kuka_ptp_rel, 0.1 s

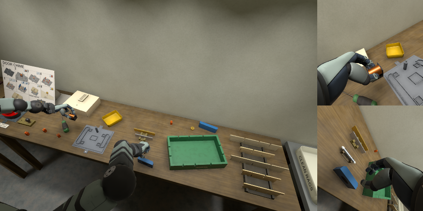R joints 133 44 20 106 38 20 -39, 534 -383 120, -2 -28 -96, 100 -10 0, 25, tips 13 21 104, 20 58 105, 5 59 105, -8 34 56. L joints 119 26 29 87 4 -3 -11, 637 133 151, 1 -47 -88, -100 0 -1, 18, tips 13 -23 104, 19 -54 105, 5 -55 105, -9 -36 47. Torso joints 781. Base. Camera 122 -534 972, 67 15 -72, 26 -96 5

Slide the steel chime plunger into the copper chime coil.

R: PTP_REL {A1 0.01, A2 0.66, A3 0.43, A4 -0.84, A5 -1.41, A6 -1.99, A7 -1.05}
R: GRIP(26.6)
L: GRIP(3.1)
